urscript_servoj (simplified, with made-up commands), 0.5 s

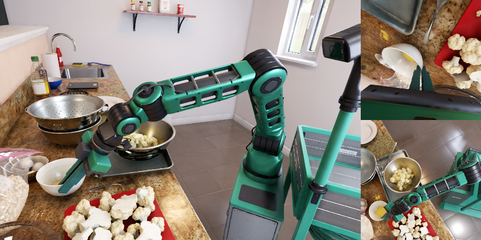R joints -82 39 -47 85 -16 24 5, 787 570 969, 53 36 -77, -78 57 -28, 6. Camera 311 900 1418, 34 -85 -41, -92 -39 6
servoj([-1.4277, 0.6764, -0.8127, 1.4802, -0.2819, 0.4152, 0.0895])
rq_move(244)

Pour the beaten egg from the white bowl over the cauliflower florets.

servoj([-1.4266, 0.6422, -0.8131, 1.4458, -0.2848, 0.4761, 0.0847])
rq_move(253)
